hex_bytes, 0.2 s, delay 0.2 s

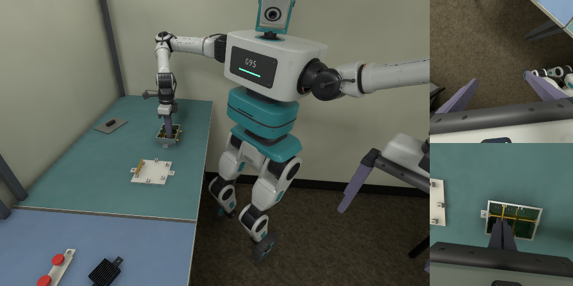R -183 573 845, 0 100 0, 5 0 100, 2. L 314 327 213, 0 100 0, -64 0 77, 128. Base. Camera 608, 3 59 81, 100 -6 0

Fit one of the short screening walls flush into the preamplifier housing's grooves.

800800800800800800DEE800800800800800800000800800800
